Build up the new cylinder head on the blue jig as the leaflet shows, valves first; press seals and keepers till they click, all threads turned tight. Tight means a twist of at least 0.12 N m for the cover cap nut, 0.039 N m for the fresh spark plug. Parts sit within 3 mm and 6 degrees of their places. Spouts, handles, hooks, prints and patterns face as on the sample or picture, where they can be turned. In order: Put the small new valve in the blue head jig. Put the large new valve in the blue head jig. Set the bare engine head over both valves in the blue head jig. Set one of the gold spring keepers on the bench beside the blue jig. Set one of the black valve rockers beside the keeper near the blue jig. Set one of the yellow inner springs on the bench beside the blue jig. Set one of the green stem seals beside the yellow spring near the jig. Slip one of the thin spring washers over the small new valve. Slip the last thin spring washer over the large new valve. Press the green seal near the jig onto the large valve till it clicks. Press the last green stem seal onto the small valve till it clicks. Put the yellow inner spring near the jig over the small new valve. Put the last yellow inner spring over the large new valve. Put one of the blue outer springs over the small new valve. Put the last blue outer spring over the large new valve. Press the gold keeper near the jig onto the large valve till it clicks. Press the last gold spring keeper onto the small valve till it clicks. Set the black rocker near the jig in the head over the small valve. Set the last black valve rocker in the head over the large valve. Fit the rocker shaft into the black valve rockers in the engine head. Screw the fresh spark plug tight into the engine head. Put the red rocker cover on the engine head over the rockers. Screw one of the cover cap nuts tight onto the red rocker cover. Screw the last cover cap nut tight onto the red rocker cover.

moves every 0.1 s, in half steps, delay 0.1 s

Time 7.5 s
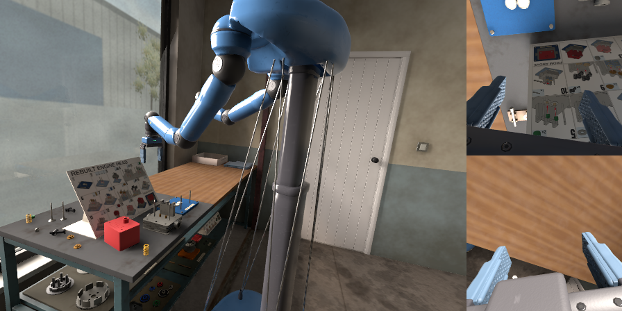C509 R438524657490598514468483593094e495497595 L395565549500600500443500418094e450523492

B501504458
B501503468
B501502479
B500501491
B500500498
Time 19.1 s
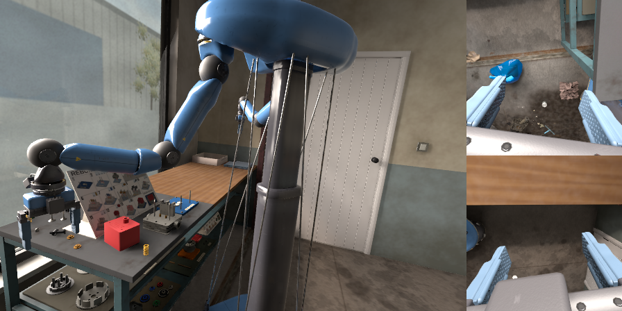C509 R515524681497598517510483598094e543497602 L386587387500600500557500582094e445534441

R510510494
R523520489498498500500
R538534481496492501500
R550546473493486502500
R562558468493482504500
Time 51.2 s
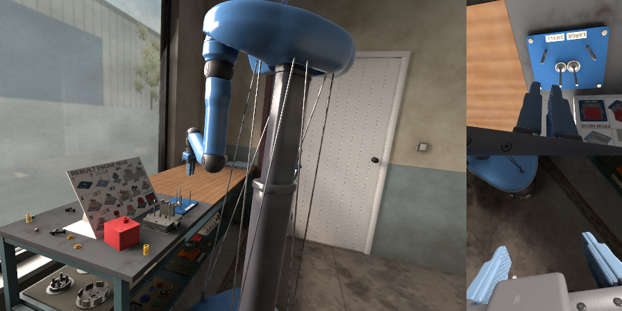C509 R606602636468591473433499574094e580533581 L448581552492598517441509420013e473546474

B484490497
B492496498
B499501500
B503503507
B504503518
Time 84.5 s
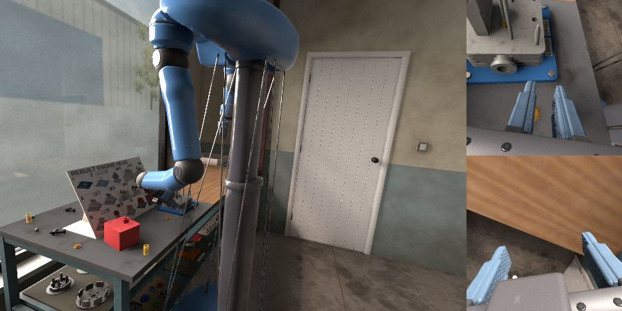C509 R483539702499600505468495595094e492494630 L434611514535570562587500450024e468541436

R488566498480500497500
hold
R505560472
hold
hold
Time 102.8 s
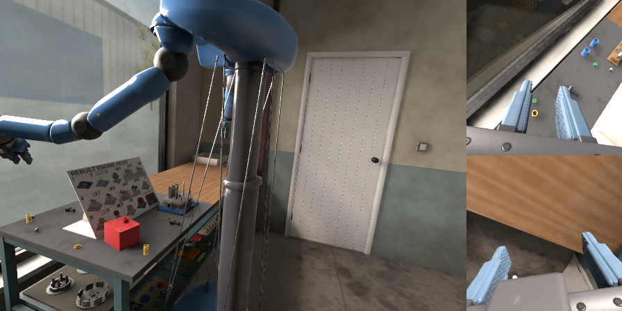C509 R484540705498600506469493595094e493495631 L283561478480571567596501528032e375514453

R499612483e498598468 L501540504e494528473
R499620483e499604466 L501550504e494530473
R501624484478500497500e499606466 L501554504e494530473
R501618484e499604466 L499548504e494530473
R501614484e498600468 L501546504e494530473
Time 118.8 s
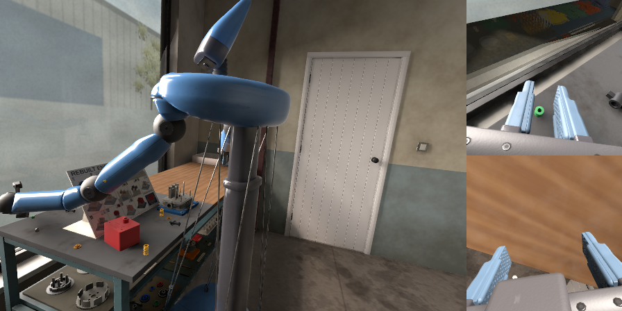C509 R484593705499600506469494595094e493550631 L278619490461547580590500544027e379571454

hold
hold
hold
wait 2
L503500503
L506500500
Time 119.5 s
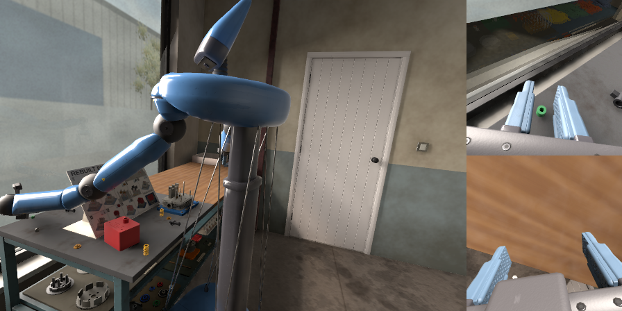C509 R484593705499600506469494595094e493550631 L278620490461547579590500544027e377570454

hold
hold
hold
L501510503
L503520503
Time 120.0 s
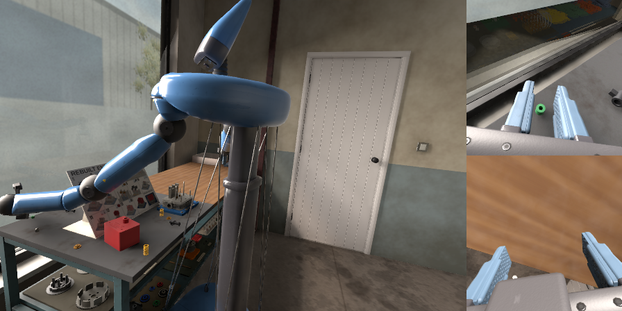C509 R484593705499600506469494595094e493550631 L278620489461547579590500544027e378571454

L503522503
L503518503
L503514503
L503512503
hold
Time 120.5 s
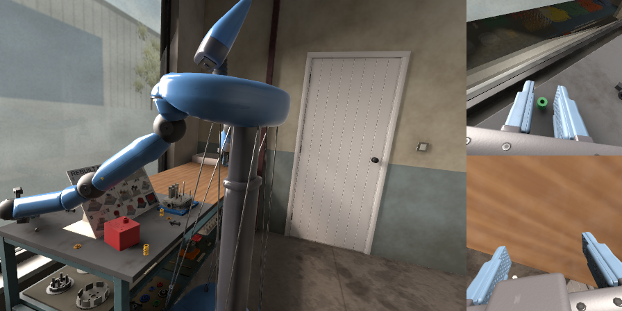C509 R484593705499600506469494595094e493550631 L278625489461547579590500544027e376569453

L503502503
hold
L503502503501498498473
hold
L503502503498500499500
L503500503
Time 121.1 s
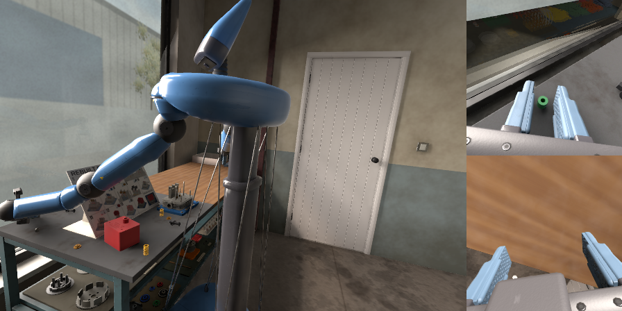C509 R484593705499600506469494595094e493550631 L278625489461547579589499545027e376568453

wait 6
L503502503
hold
hold
R499544496 L501498503
R499534496e498532474 L501488503e491474478
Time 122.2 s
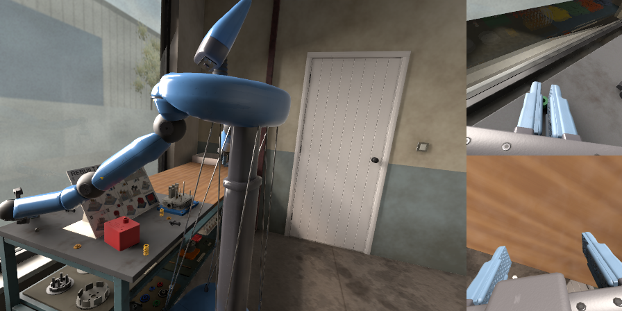C509 R484593705499600506469494595094e493550631 L278625489461547579590500544011e376568454

R500522494e498518474 L503476503e491460478
R502510494e500506475 L505462504e493450477
R503504492484500499500e500502475 L506454502e499452478
R500496494e499498477 L505444504e503458478
R500500494e498500476 L505448504e501456477
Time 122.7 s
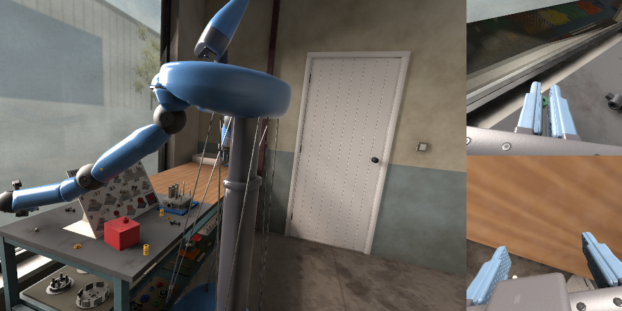C509 R484583705499600506469494595094e493542631 L278615489461547579590500544011e376560454

R500506494e498502474 L503454505e497450478
R501512492482500498500e498506474 L503458503e493446477
R501514492e498506474 L503460503e491446476
R501514492e498506474 L503458503e493448477
R501514490e499508472 L503456505500500500500e493448477
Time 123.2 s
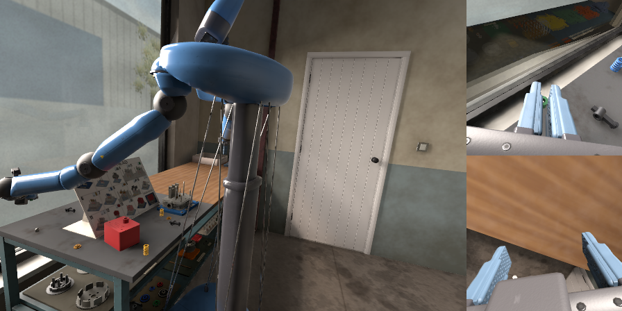C509 R484570705499600506469494595094e493529631 L278602489461547579590500544011e377549454

R501518490e499508472 L503460505e491446476
R501520490480500497500e499508472 L503462503e491446476
R501520490e499508472 L503460503e494448475
R500526487e498512470 L503464503e489444475
R500538487e498518468 L503474505e483438475
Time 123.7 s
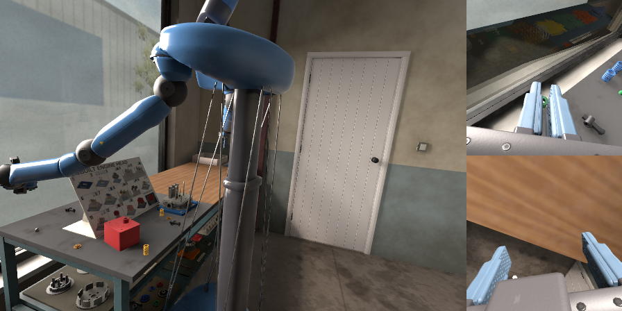C509 R484558705499600506469494595094e493517631 L278591489461547579590500544011e377537454

R500552487 L503488505e486458474
L503498503
hold
hold
hold
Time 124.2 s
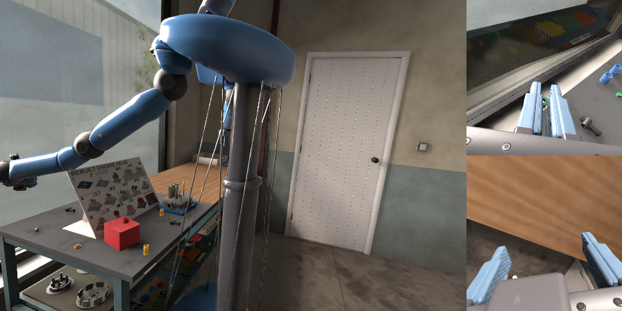C509 R484556705499600506469494595094e493512631 L278588489461547579590500544011e375531454

L501484503
L503466503
L508444507
L515428511
L528414518
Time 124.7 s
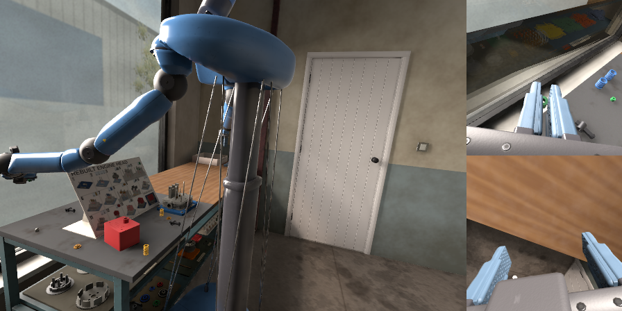C509 R484556705499600506469494595094e493512631 L279579489461547579589500545011e380536454

L542410525
L556416534
L569428540
L580444546
L587458548
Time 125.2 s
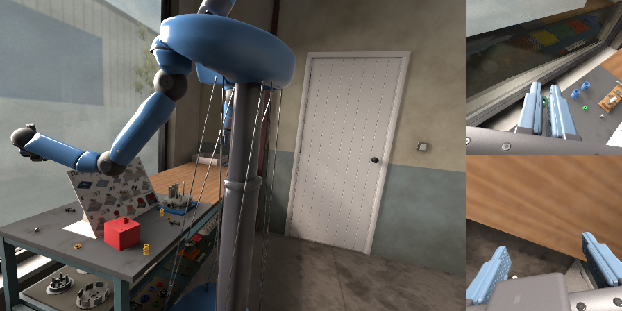C509 R484556705499600506469494595094e493512631 L294556496460547579589500545011e393547457

L591470550
L592478552
L594486553
L597494552
L598500548
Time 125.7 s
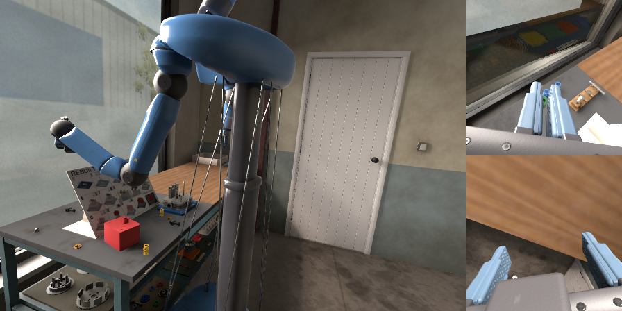C509 R484556705499600506469494595094e493512631 L320548508460547579589500545011e411557461

L598504546
L600510542
L599518540
L599528533
L598538529
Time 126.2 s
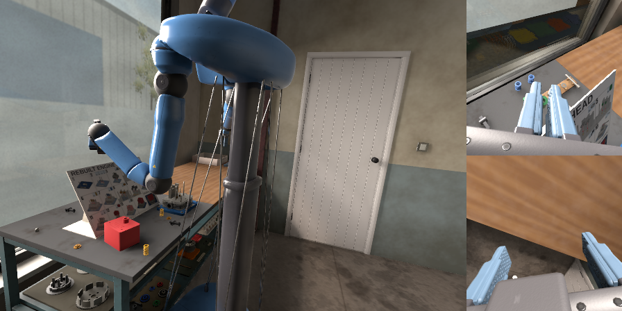C509 R484556705499600506469494595094e493512631 L348550518461547579589500545011e435563461

L595548524
L591556518
L589560511
L590562509
L590564507497500497500
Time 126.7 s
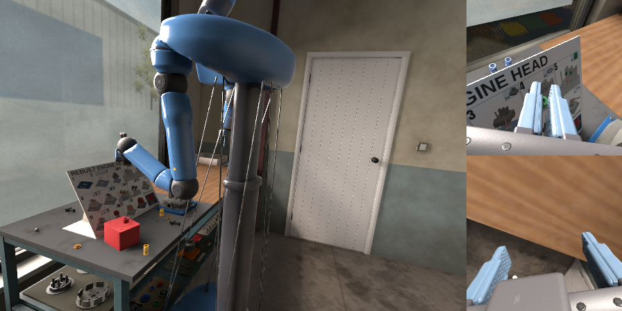C509 R484556705499600506469494595094e493512631 L374563522461547579590500544011e462561450

L590564501
L590564495
L585568491499500496500
L566584491
L547600497500498494500
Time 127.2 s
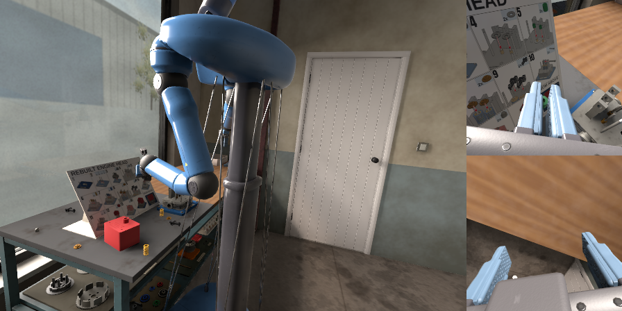C509 R484556705499600506469494595094e493512631 L398580518462547580590500543011e481551430

L528610505
L516612510497498495500
L509608511
L506600513496500501500
L504584512
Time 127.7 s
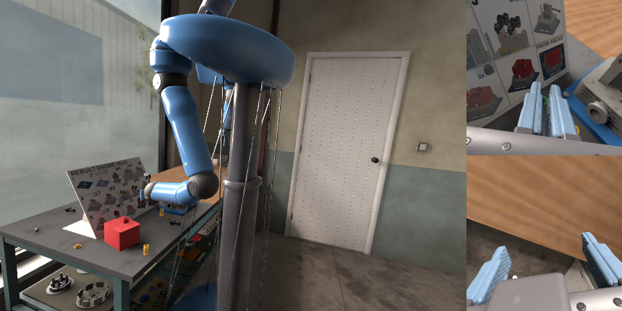C509 R484556705499600506469494595094e493512631 L402608516462546580590499544011e482550427

L503568509
L503548509
L502532511
L502518511
hold
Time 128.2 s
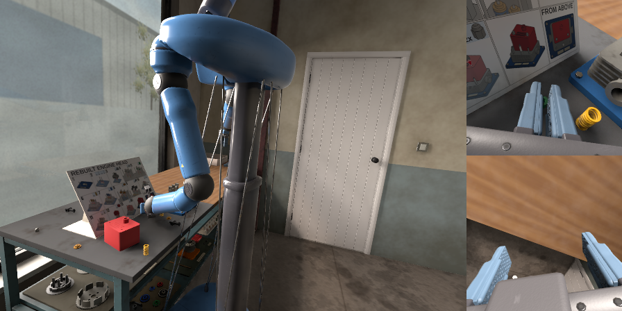C509 R484556705499600506469494595094e493512631 L402622516462547580590500543011e478553431

hold
hold
hold
hold
L503504516
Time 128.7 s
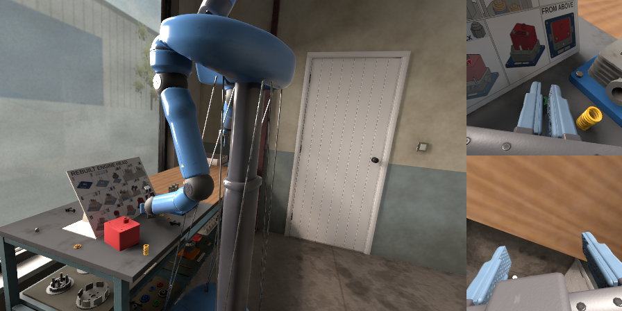C509 R484556705499600506469494595094e493512631 L402621516462547580590500543011e478553431

hold
hold
hold
hold
L503514509
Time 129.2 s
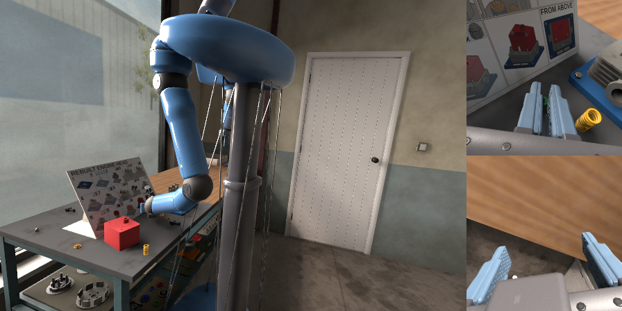C509 R484556705499600506469494595094e493512631 L402621516462547580590500543011e477553431

L502522507497498497500
L502522507
L503520509496498499513
L503514509
hold
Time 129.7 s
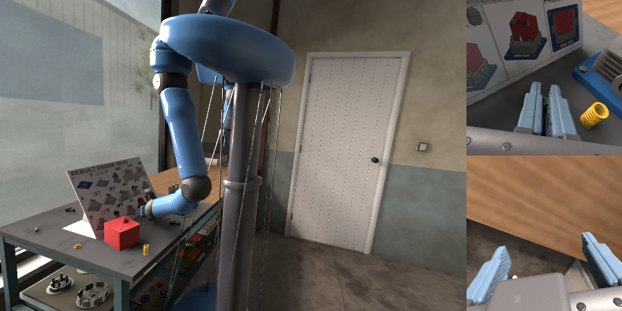C509 R484556705499600506469494595094e493512631 L402625516461547579590500544011e476554431

hold
hold
hold
hold
hold
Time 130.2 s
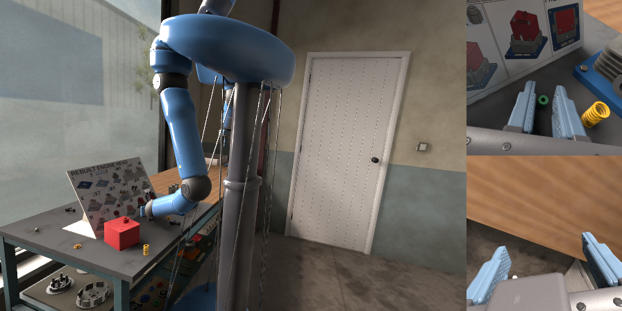C509 R484556705499600506469494595094e493512631 L402625516461547579590500544024e476554431

hold
hold
R503574480478496497500 L503490509
R503584472478490497500 L502472511497500497500
R503598461480484497500 L499452508495500496500
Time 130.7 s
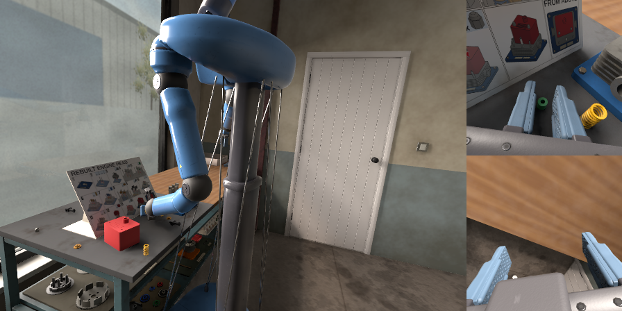C509 R484557704499600506467494594094e493513631 L402623516461547579590500544024e476554431

R501606452480478497500 L494440504492496491500
R501610448480472497500 L482448496482488484500
R503604448482472498500 L465462484473484480500
R503594454484476499500 L458476475472480478500
R501582465484480497500 L458480475471478480500
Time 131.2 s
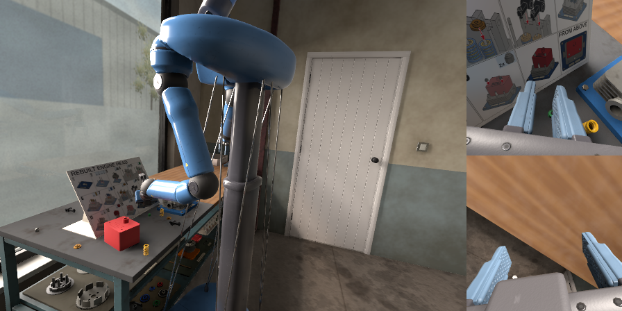C509 R485573693499600501447499585094e494527622 L396609511460561569586498551024e481551431

R500568475486486497500 L458478475468480481500
R499556483 L456474473470482482500
R499546489490498499500 L456470473470482482500
L455468470471482480500
L455464466473482480500
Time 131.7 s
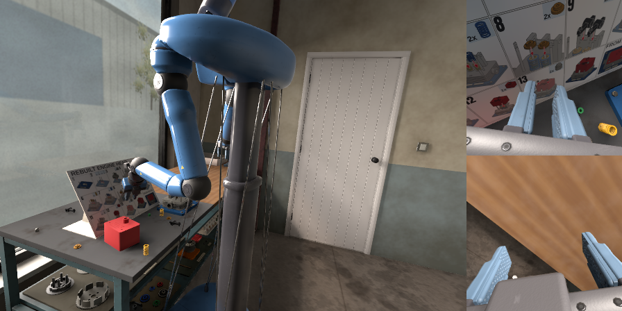C509 R485579688500600500439500579094e494533617 L383600501462582542575501567024e475556439

L455464459473482480500
L455468445473480480500
L457476428477480480500
L464486412480480483500
L472496402484480486500
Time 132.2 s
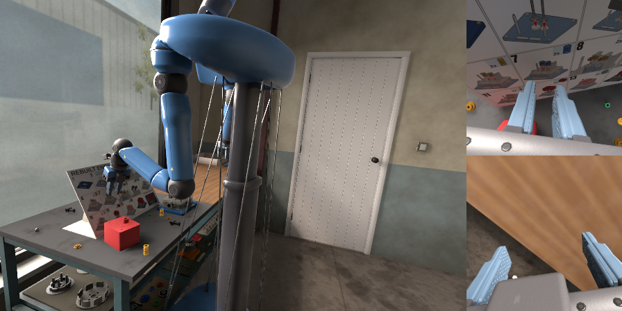C509 R485579688500600500439500579094e494533617 L371591484472594516561505579024e459562452

L482502397487478487500
L488506397491478490500
L493508396492480493500
L495506397492480493500
L497506404492478493500
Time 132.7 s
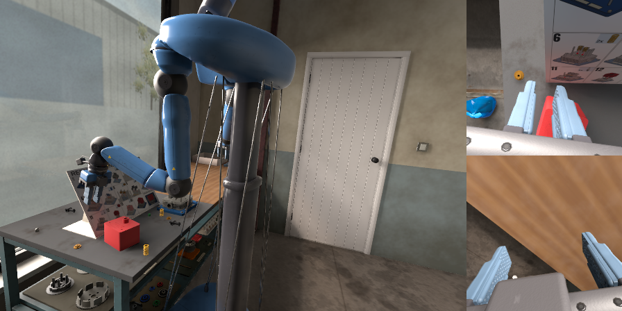C509 R485579688500600500439500579094e494533617 L368590453479598502544507590024e454563457

L498506413491480495500
L498508425493484496500
L498512442495488496500
L497514465
L498516482498496499500
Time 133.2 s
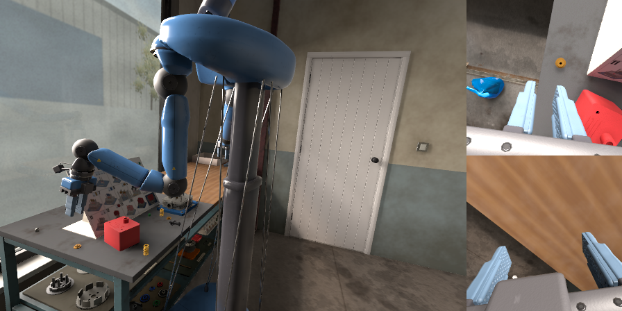C509 R485579688500600500439500579094e494533617 L368592432483598494529510595024e450563459

L497512495498498499500
hold
hold
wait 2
R499538496
R497540497 L497502509
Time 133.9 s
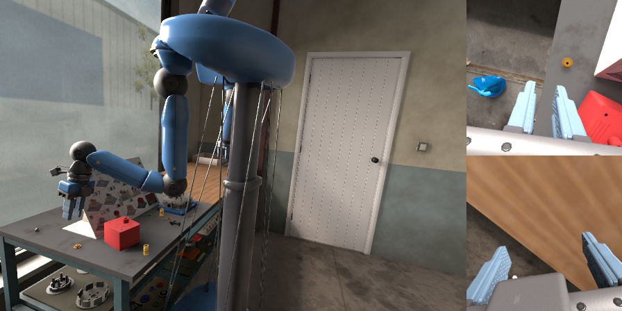C509 R485579688500600500439500579094e494533617 L368593430483598493528511595024e450563459

R496542499
R496540499488500498500
R499538496
hold
hold
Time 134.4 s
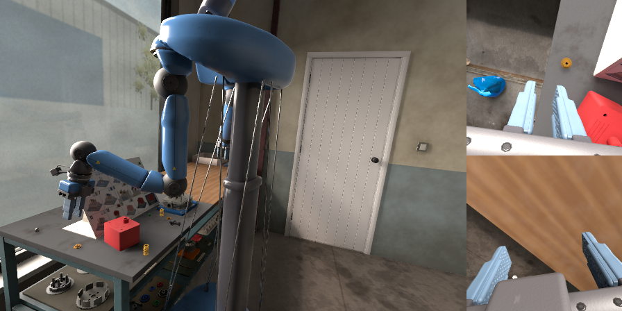C509 R484579689500600500439501579094e493532618 L367593430483598493528511595024e450563459

B496498502
B487494502
B474488504
B459483510
R505522506495500503500 B445481520
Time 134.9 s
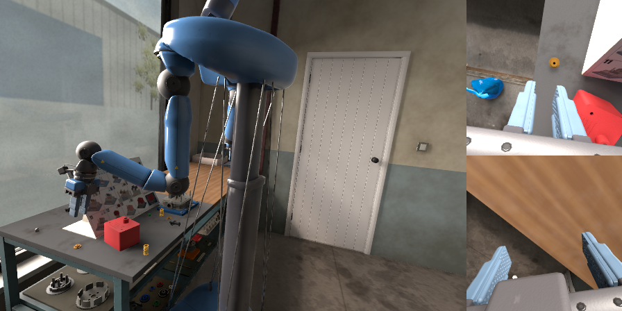C509 R497582691501600496443504582094e501533619 L369594440483598494533511594024e451563463

R496478513508500502500 L498502493 B433483534
R485448486513500499500 B425490544
R472440454 B423502550
R467454455 B426516557
B430529567
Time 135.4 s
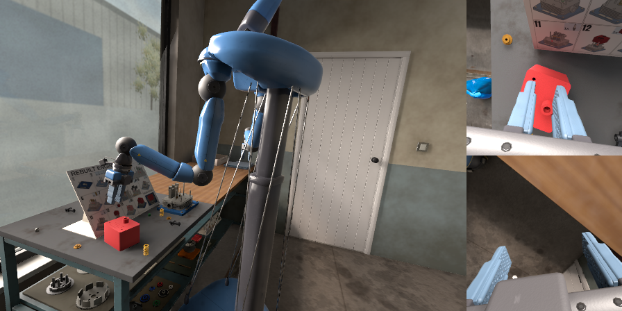C509 R534580704498600499449500586094e527539624 L388591461481598495539512591024e462563477

B438535568
B456527551
R512478483 B480509527
B499494517
B501486528
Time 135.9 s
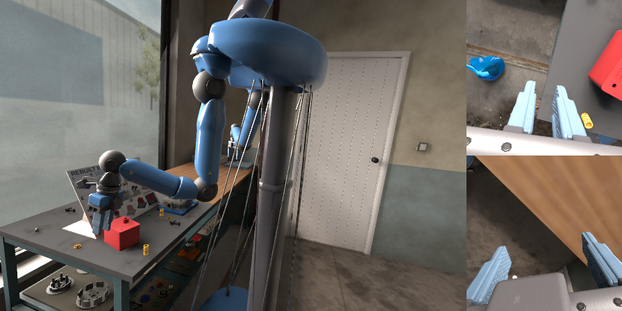C509 R506574677502600502436499576094e522539607 L402597414485599496524508597024e481563453

B497482538
B491477542
B486478549
B489484563
B489488570
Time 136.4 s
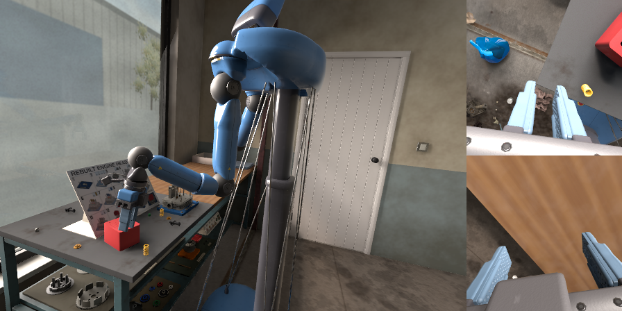C509 R485583691500600497424502565094e512538614 L425592413486598488508513599024e496563455

B489487573
B489483576
B489479577
B487477579
B486476581
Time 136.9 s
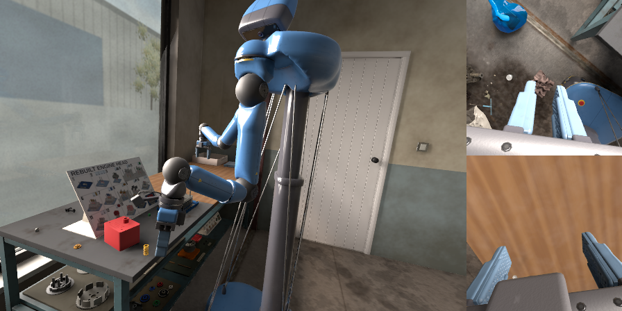C509 R442581673501600499409501541094e490538610 L462593391489598486479511597024e518563453

B485477582
B485479582
B485479582
B486479581
B486478578
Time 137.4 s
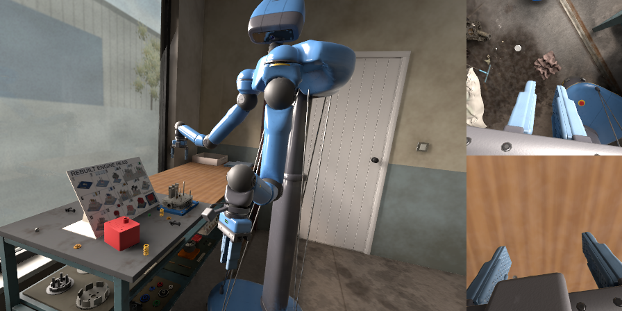C509 R403579646501600500401501511094e467538602 L510594383493598484450511586024e543563461

B486479575
B486480572
B487482568
B488484563
B490485557
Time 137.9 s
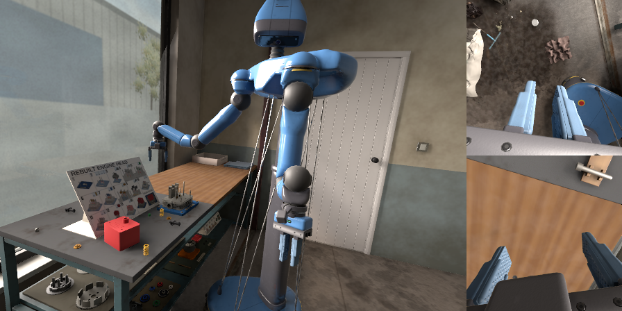C509 R376580614501600500401501483094e450538589 L551594391498598482429511569024e562563474

B491486551
B494485545
B496485539
B497487531
B498491523
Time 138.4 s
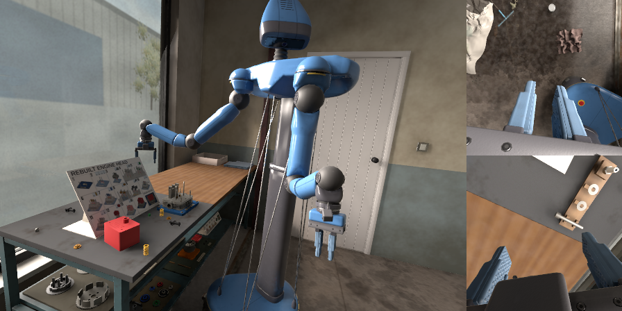C509 R367578589500600500406500466094e442538577 L578594400501598482417510555024e573563486

B498495514
B499498507
hold
hold
hold
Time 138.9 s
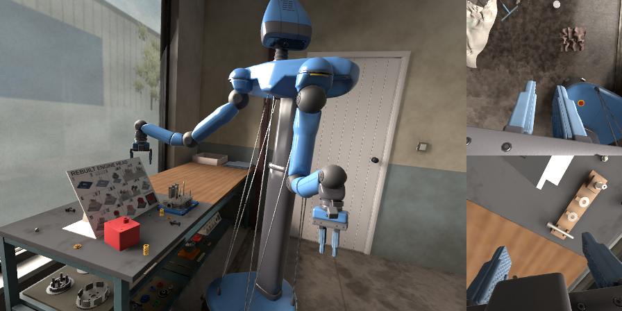C509 R363579584501600500407501463094e437536574 L581593404502598482415511552024e575563490

hold
hold
hold
hold
E492500
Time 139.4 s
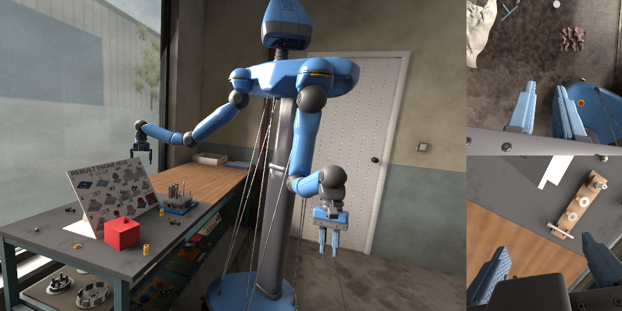C509 R363579584501600500407501463094e437536574 L581593404502598482415511552024e575563490

E472500
E445500
E415500
E387500
E364500
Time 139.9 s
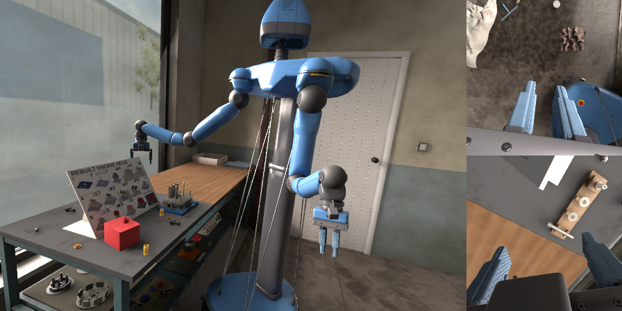C509 R363579584501600500407501463094e437536574 L581593404502598482415511552024e575563490

E347501
R494506501 E338501
E336500
E342500
E356500
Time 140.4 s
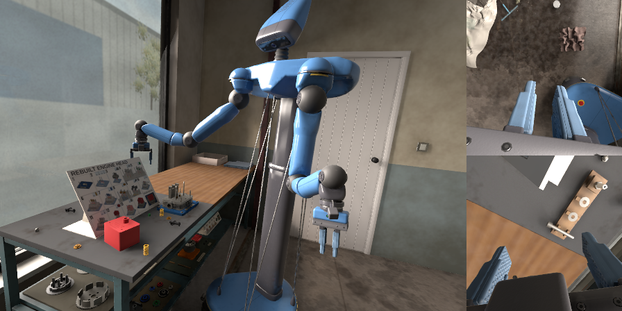C509 R363579584501600500407501463094e437536574 L581593404502598482415511552024e575563490

E376500
E403500
E433500
hold
hold
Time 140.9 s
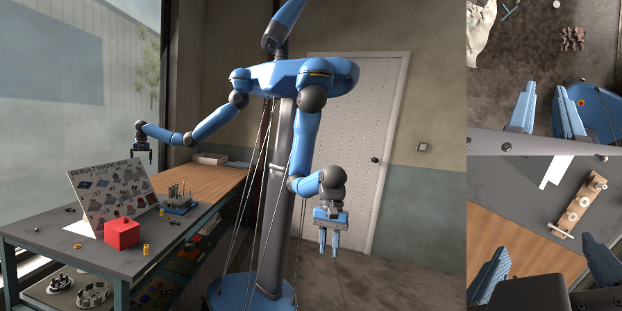C509 R363579584501600500407501463094e437536574 L581593404502598482415511552024e575563490

hold
hold
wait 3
B501498500
B506489500
B513475500
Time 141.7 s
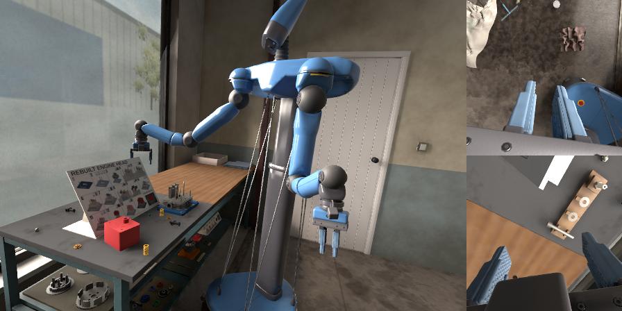C509 R363579584501600500407501463094e437536574 L581593404502598482415511552024e575563490

B519462500
L473496508 B522455500
R459540513 B524453500
R473548510 B522457500
R498544500499500488500 B518465500
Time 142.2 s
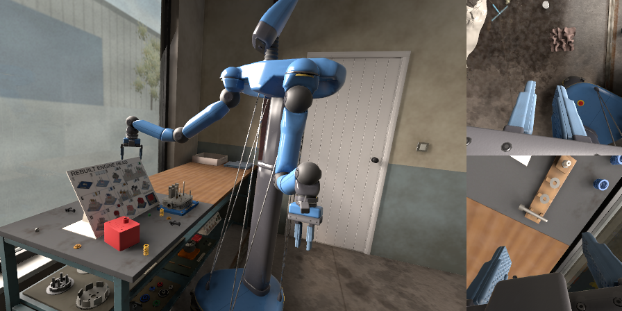C509 R340575593496600500407497463094e413533583 L560593412502598482415511552024e553563499

R519502490 B511478500
R541452483503500508500
R555440480
R534466492500500506500
R504498504
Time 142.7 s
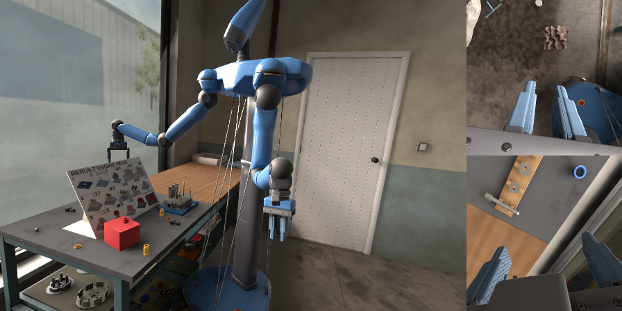C509 R326580595501600500408501461094e403538586 L548594418503598483415511551024e540563503

hold
hold
hold
hold
hold
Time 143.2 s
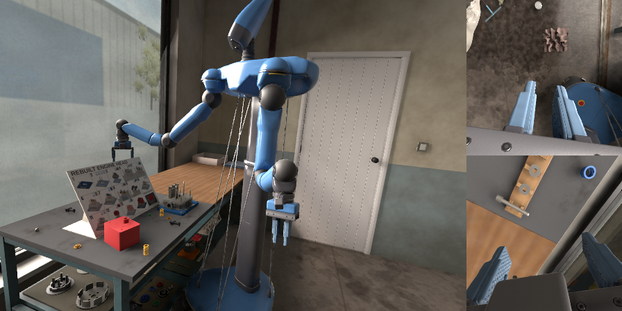C509 R329581596501600500407501463094e407538585 L547593415503598483416512552024e542563500

hold
R505506490500496500460 B500500500
R501526484498492498460
R504544478498486494460
R510554471496482494500
